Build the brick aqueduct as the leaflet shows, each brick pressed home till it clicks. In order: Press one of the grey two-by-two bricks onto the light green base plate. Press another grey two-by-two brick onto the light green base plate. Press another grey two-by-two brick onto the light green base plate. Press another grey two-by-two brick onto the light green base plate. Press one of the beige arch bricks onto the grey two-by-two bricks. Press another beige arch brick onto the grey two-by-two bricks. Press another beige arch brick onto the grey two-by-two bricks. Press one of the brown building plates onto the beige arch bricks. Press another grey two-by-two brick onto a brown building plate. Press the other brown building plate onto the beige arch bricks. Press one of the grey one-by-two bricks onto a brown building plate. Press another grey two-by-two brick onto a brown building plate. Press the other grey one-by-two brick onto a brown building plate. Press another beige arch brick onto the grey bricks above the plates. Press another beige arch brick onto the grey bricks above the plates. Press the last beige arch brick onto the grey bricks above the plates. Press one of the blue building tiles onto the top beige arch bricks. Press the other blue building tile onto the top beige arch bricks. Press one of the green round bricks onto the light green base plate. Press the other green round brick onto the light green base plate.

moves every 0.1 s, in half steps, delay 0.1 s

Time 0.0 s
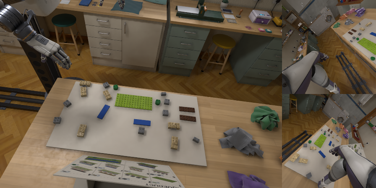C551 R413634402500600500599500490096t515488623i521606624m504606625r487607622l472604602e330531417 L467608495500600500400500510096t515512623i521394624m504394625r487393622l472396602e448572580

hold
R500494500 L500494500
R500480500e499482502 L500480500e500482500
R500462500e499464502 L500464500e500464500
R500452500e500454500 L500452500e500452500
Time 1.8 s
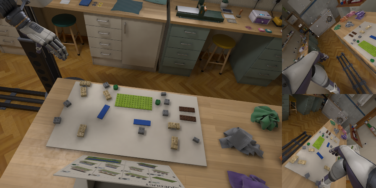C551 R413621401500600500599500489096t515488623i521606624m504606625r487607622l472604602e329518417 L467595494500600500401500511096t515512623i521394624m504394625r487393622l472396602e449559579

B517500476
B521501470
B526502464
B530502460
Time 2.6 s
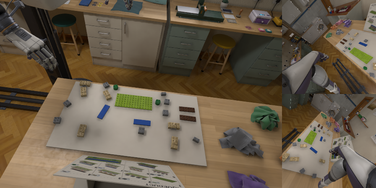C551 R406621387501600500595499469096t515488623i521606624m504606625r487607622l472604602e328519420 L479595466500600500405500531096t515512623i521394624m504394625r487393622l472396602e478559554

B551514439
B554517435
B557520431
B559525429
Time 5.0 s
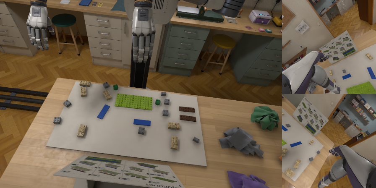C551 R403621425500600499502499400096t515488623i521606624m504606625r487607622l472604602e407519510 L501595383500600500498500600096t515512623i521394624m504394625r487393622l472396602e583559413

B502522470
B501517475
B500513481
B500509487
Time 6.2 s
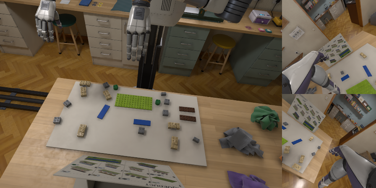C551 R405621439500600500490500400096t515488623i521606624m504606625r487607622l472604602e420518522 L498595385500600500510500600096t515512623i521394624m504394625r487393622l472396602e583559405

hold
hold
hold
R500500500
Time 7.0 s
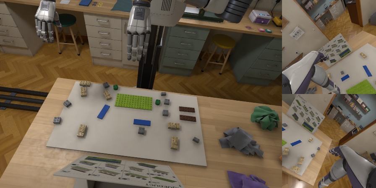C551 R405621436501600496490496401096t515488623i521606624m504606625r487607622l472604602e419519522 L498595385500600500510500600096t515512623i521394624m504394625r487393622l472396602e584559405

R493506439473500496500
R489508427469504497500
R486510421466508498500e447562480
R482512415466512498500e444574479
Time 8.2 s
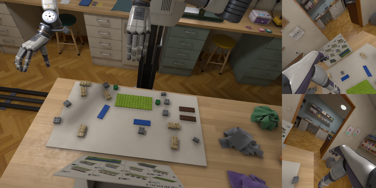C551 R393639393490588453455454423096t515488623i521606624m504606625r487607622l472604602e392567508 L498595385500600500510500600096t515512623i521394624m504394625r487393622l472396602e584559405

R508618488527526490500
R521624498534518489500
R534616502535512490500
R544604505534506489500
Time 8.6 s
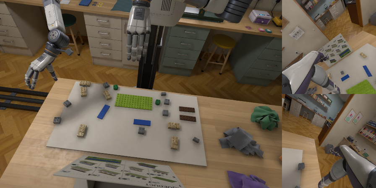C551 R395663392490596473440473425096t515488623i521606624m504606625r487607622l472604602e391590499 L498595385500600500510500600096t515512623i521394624m504394625r487393622l472396602e584559405

R550590505532502488500
R548574506527500488500
R541556506521498492500
R531540505516498494500
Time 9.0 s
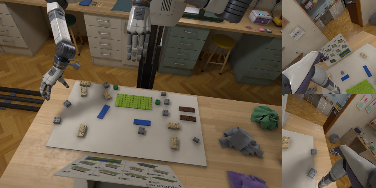C551 R405680394498600494437494422096t515488623i521606624m504606625r487607622l472604602e395604491 L498595385500600500510500600096t515512623i521394624m504394625r487393622l472396602e584559405

R520522505511498496500
R508508502
hold
R500500500
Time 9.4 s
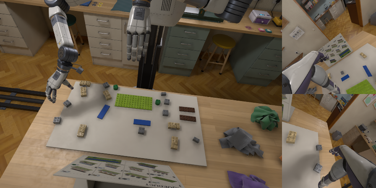C551 R409684395500600500438500422096t515488623i521606624m504606625r487607622l472604602e396608489 L498595385500600500510500600096t515512623i521394624m504394625r487393622l472396602e583559405

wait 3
Ri501500500r500494501l500499501
Ri502500500m501500500r500467498l501482507
Rm502500500r502439474l505451500
Ri502500500m502500500r502446453l507438474
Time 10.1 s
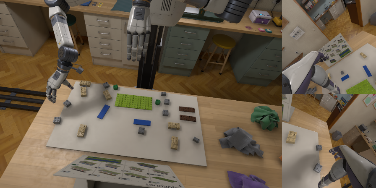C551 R409684395500600500438500422096t515488623i523605624m505606625r487583622l473592608e396608489 L498595385500600500510500600096t515512623i521394624m504394625r487393622l472396602e584559405

Rr504471452l505458454
Rr502493474l503486460
Rr500499492l500501482
Rr500501495l501500495
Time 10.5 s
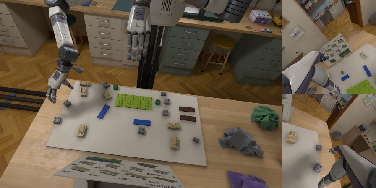C551 R409684395500600500438500422096t515488623i524605624m506606625r490539571l478539563e396608489 L498595385500600500510500600096t515512623i521394624m504394625r487393622l472396602e584559405

Rl501500498
Li501500500r500507501l500501501
Li502500500m501500500r500533498l502518507
Rl500500499 Lm502500500r502561474l505549500
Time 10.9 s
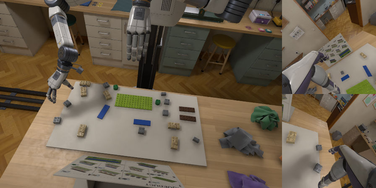C551 R409684395500600500438500422096t515488623i524605624m506606625r490540567l479539560e396608489 L498595385500600500510500600096t515512623i522394624m504394625r487398622l472397603e584559405

Li502500500r502554453l507562474
Lr504529453l505542454
Ll503515462
Lr500501491l500499482
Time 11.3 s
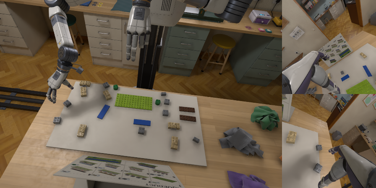C551 R409684395500600500438500422096t515488623i524605624m506606625r490540566l479539560e396608489 L498595385500600500510500600096t515512623i524395624m506394625r490461572l478462567e584559405

Lr500500495l501499493
R500504500t500510501i500486501m500489500 L504508502t500490501i500514501m500511500r500499496
R500512500t500512501i500485501m500488500 L513522506t500488501i500515501m500512500
R500524500t500514501i500488500m500488500 L526542510500502500500t500486501i500512500m500512500
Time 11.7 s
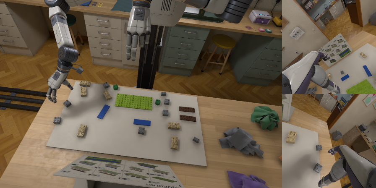C551 R408685395500600500438500422084t515496624i524593626m506597625r490540566l479539560e397608489 L499597386500600500510500600084t515504624i524407626m506403625r490460567l479461560e585560404

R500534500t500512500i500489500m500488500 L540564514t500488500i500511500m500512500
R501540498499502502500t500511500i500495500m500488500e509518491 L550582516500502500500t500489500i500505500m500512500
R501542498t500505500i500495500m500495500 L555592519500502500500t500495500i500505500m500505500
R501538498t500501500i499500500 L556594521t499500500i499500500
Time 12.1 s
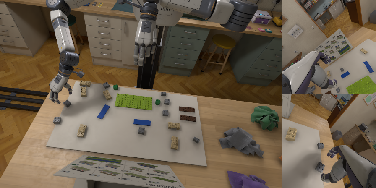C551 R408692395500600500437500422061t515509624i524585626m506585625r490540566l479539560e398611488 L507609388500600499511501599061t515491624i524415626m506415625r490460566l479461560e591566403

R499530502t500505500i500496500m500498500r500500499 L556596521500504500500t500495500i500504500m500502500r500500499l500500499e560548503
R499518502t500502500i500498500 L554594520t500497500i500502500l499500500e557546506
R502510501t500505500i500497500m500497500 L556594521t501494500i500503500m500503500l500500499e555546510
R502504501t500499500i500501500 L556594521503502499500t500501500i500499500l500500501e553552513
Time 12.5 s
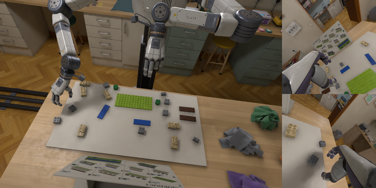C551 R408697395500600500437500422056t515512624i524582626m506583625r490540566l479539559e399614487 L518629392500600499513501599056t515488624i524418626m506417625r490460566l478461559e603576404

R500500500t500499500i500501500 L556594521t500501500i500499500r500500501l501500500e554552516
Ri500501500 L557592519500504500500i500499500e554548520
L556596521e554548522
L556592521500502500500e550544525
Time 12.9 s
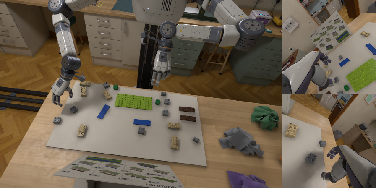C551 R409697395500600500437500422056t515511624i524582626m506582625r490540566l479539559e399615487 L530648397500600500515500599056t515488624i524418626m506418625r490460566l479461559e614587407

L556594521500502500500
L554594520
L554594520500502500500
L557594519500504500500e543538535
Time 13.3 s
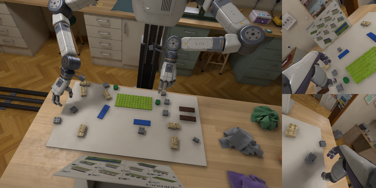C551 R409697395500600500437500422056t515511624i524582626m506582625r490540566l479539559e399615487 L541667401500600500516500599056t515489624i524418626m506418625r490460566l479461559e624596413

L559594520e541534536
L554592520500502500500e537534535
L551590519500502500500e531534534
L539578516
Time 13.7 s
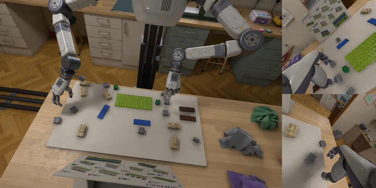C551 R409697395500600500437500422056t515511624i524582626m506582625r490540566l479539559e399615487 L552686405500600500519500598056t515489624i524418626m506418625r490460566l479461559e633604420

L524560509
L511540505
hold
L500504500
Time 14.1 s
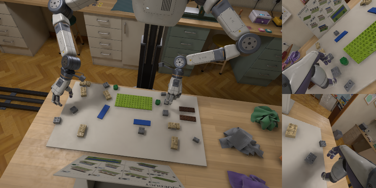C551 R409697395500600500437500422056t515511624i524582626m506582625r490540566l479539559e399614487 L557697407500600500519500598056t515489624i524418626m506418625r490460566l479461559e635610425

hold
hold
R513498491 L498514499t500495500i500505500m500505500
R525498479500502500500 L496526498
R543498465500504500500 L498534499t500495500i500505500m501505500
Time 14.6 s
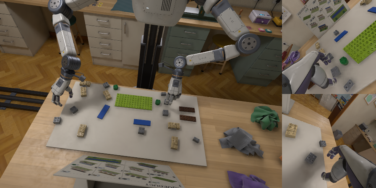C551 R409697395500600500437500422056t515511624i524582626m506582625r490540566l479539559e400615486 L557698407500600500519500598054t515488625i524419626m506419625r490460566l479461559e635610425

R550498459500506500500 L499530497t500496500i500505500m501505500e488512497
R546498462500506500500 L501524498t500496500i500505500m500505500
R532498473 L501512498t500496500i500506500m500505500
R517500486 Lt500496500i500506500m500505500
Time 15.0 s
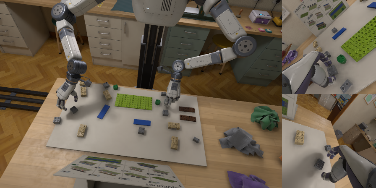C551 R418697387500600500435500424056t515511624i524582626m506582625r490540566l479539559e404621480 L556704406500600500519500598041t515482625i524426626m507426625r490460566l479461559e633613425

L499500502t500496500i500506500m500505500
Lt500495500i500506500m500505500
Lt500495500i500506500m500505500
Lt499500500i500501500m500505500
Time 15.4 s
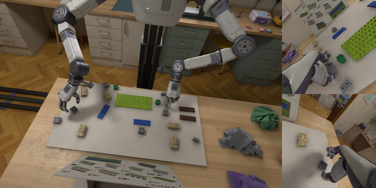C551 R420697385500600500434500425056t515511624i524582626m506582625r490540566l479539559e406623478 L556704407500600500519500598029t515477625i524433626m506433626r490460566l479461559e633614425

Lt500493499i499504499m500503499r500500499
L500494500t501481495i499509497m499507497r500500497l500500498
L500484500t503470490i498514495m499512494
L500466500t503469489i498515495m499513494r500500497l501500497
L500456500t503469489i498516495m500515494r500500497
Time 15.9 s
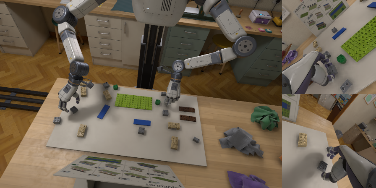C551 R420697385500600500434500425056t515511624i524582626m506582625r490540566l479539559e406623478 L556703407500600500519500598026t515476624i524435625m506434625r490460564l479461558e633613425

L502468501r500500497l501499497
Lr500500497
Lr500500497l500500498
Lr500499497l500500498
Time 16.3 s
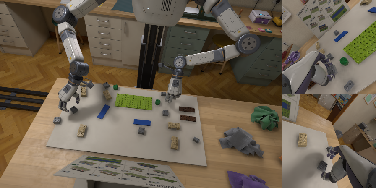C551 R420697385500600500434500425056t515511624i524582626m506582625r490540566l479539559e406623478 L556697407500600500519500598026t515475624i524435626m507434625r490460561l479460555e635610425

hold
R500508500t500505500i500495500m500495500
R500522500 Lr499499498l500499499
R502532501t500505500i500495500m500495500
R502534501t500504500i500495500m500495500
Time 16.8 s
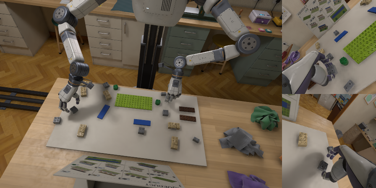C551 R420699385500600500434500425048t515515625i524578626m506578625r490540566l479539559e407624478 L556697407500600500519500598026t515475624i524435626m507434625r490459557l479459552e635610425

R502528501t500504500i500495500m500495500 Lt504470489r500498499l500499499
R499518502t500504500i500494500m500495500
R500508500t500504500i500494500m500495500
R500504500t500504500i500494500m500495500
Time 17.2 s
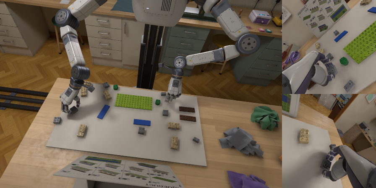C551 R420704386500600500434500425038t515519625i524572626m506572625r490540566l479539559e408626478 L556697407500600500519500598026t515475624i524434626m507434625r490457556l478458551e635610425

Rt500505500i500494500m500495500
Rt500505500i500494500m500495500
Rt499500500i500499500m500495500
R500500500t500511497i499494498m500495498l500500499
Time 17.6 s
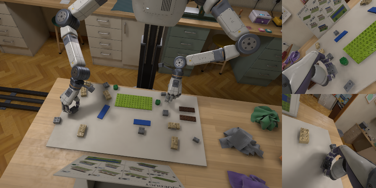C551 R420704385500600500434500425029t515522625i524566626m506566626r490540566l479539559e408626478 L556697407500600500519500598026t516475624i524434626m507434625r490457556l478458551e635610425

R502490501t502523493i498489496m500491495r500500497l500500498
R505474502t503532489i498485495m500487494l501500497e489482499
R526462510500492500500t503530490r500500497
R557466524500482500500i498485495r500500497l501501497
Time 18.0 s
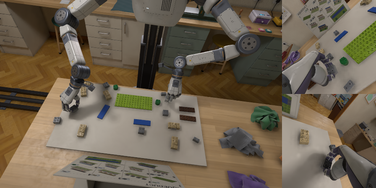C551 R421701386500600500435500424026t515525624i523565625m507566625r490540563l479539557e407625478 L556697407500600500519500598026t516475624i524434626m507434625r490457556l478458551e635610425

R586476537500474500500m499486494
R599484543500472500500r500500497l500500498
R604488543500470500500r500500497l500500498
R606490542501470498500
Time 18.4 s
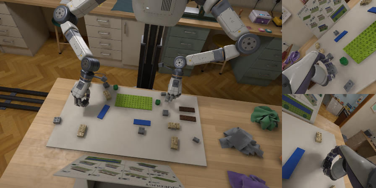C551 R438696393499600499449499414026t515525624i523565625m507566625r490540560l479540554e406623481 L556697407500600500519500598026t516475624i524434626m507434625r490457556l478458551e635610425

R604490543503470499500e506510501
R604490543502468501500r500501498l500501498e509512495
R604490543500468500500e513516495
R605492544501468498500e519522493
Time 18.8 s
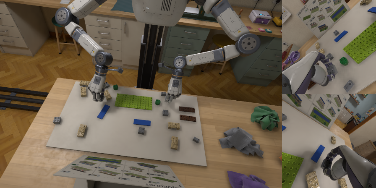C551 R459694402499600500469499405026t515525624i523565625m507566625r490541557l479540552e407626481 L556697407500600500519500598026t516475624i524434626m507434625r490457556l478458551e635610425

R602498542501470498500r499501499l500501499e523528493
R592510540500472500500e526532492
R570524530500480500500e525530494
R537534515r500502500
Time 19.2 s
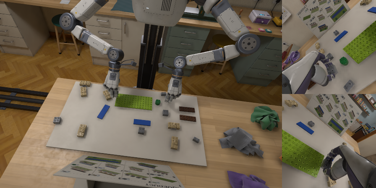C551 R480696411499600500490500401026t515525624i523565625m507566625r490542556l478542551e413633480 L556697407500600500519500598026t516475624i524434626m507434625r490457556l478458551e635610425

R511532505501496498500
hold
R500504500500500500500
hold
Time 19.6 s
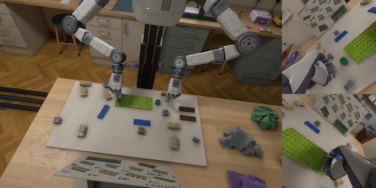C551 R482700412500600500492500400026t515525624i523565625m507566625r490543556l478542551e414634480 L556697407500600500519500598026t516475624i524434626m507434625r490457556l478458551e635610425

L500500500
R498502499
R499510497498500499500
R498516495
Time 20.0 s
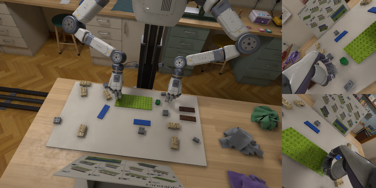C551 R482700411500600500491500400026t515525624i523565625m507566625r490543556l478542551e414635480 L556697407500600500519500598026t516475624i524434626m507434625r490457556l478458551e635610425

R500516500499500497500
R500510504
R498504504498502499500
R497504501
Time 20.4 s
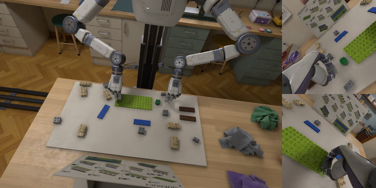C551 R482702411501600499491499400026t515525624i523565625m507566625r490543556l478542551e415635481 L556697407500600500519500598026t516475624i524434626m507434625r490457556l478458551e635610425

R498504499
R502504496
R503504499
R504504500
R502508501t505529490 Lt504470490m498516493
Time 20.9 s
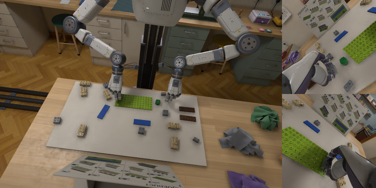C551 R482702411501600498490498400026t515525624i523565625m507566625r490543556l478542551e415636481 L556697407500600500519500598026t516475624i524434626m507434625r490457556l478458551e635610425

R499510502
R499520502
R499528502
Rt503530490
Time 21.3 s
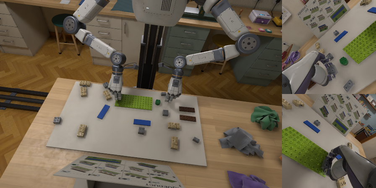C551 R482703411501600497490498400025t515524624i523565625m506565624r490543556l478542551e415636481 L556697407500600500519500598026t516475625i524434626m506435625r490457556l478458551e635610425

hold
R498514504
R498506504
hold
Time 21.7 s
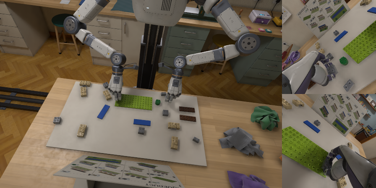C551 R482703411501600498490498400026t515524624i523565625m506565624r490543556l478542551e415636481 L556697407500600500519500598026t517475625i524434626m506435625r490457556l478458551e635610425

hold
hold
hold
hold
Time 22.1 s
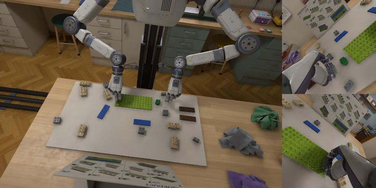C551 R482703411501600498490498400026t515524624i523565625m506565624r490543556l478542551e415636481 L556697407500600500519500598026t517475625i524434626m506435625r490457556l478458551e635610425

R499504502
R499500502502502501500 Lt502469489m499514494
R498502499
hold
R500504500
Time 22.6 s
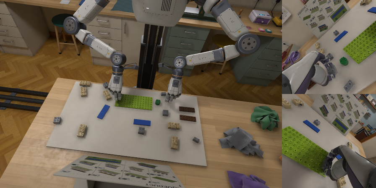C551 R482703411501600498489499401026t515524624i523565625m506565624r490543556l478542551e415636481 L556697407500600500519500598026t516475624i524434626m505435625r490457556l478458551e635610425

R503504503
R500504504
R497504503
R496504500
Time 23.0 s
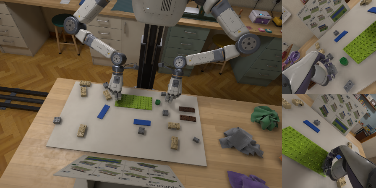C551 R482703411501600498489498401026t515524624i523565625m506565624r490543556l478542551e415636481 L556697407500600500519500598026t516475624i524434626m505435625r490457556l478458551e635610425

R497502497
R500502496 Lt501470490m500514494
R503502497
R503502499
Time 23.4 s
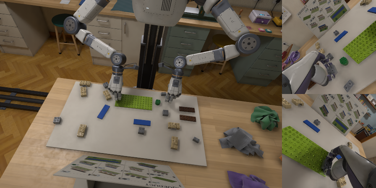C551 R482703411501600499489499401026t515524624i523565625m507565624r490543556l478542551e416636481 L556697407500600500519500598026t515475624i524435626m506435625r490457556l478458551e635610425

R504502502
R502502501
R500502500
R498506499
R498510499
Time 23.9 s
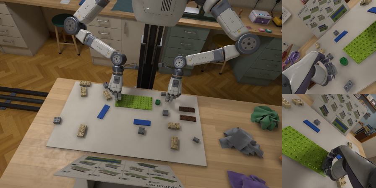C551 R482703411500600498489498401026t514524624i523565625m506565624r490543556l478542551e416636481 L556697407500600500519500598026t515475625i524435626m506435625r490457556l478458551e635610425

R500518500
R500526500e505504498
R498524499
hold
